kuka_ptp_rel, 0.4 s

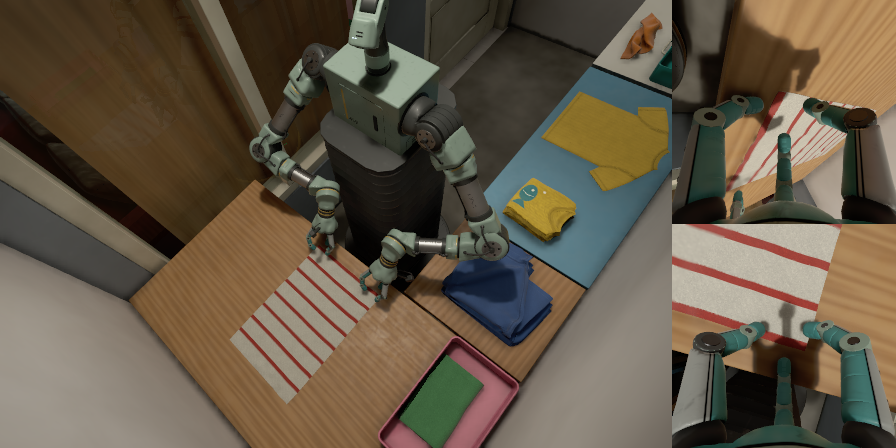R joints 46 22 -104 112 36 -93 -123, 383 -19 811, 50 15 -85, -15 -95 -26, 51, tips 0 -33 147, 29 16 147, -30 18 147. L joints 9 47 -54 119 29 -79 -36, 386 241 811, 52 -3 -86, 47 85 26, 52, tips 0 33 146, 31 -17 146, -29 -16 146. Torso joints 504. Base. Camera 647 613 2204, -23 -42 -88, -68 72 -16

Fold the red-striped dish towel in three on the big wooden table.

R: PTP_REL {A1 3.58, A2 -3.47, A3 5.27, A4 -4.07, A5 22.72, A6 -5.33, A7 2.13}
R: GRIP(51.0)
R: SET_middle({middle_x 3.7, middle_y -2.3, middle_z -1.1})
L: PTP_REL {A1 8.57, A2 -2.34, A3 -0.25, A4 -2.05, A5 24.55, A6 -15.77, A7 1.48}
L: GRIP(51.4)
L: SET_index({index_x -4.5, index_y 2.3, index_z -1.1})
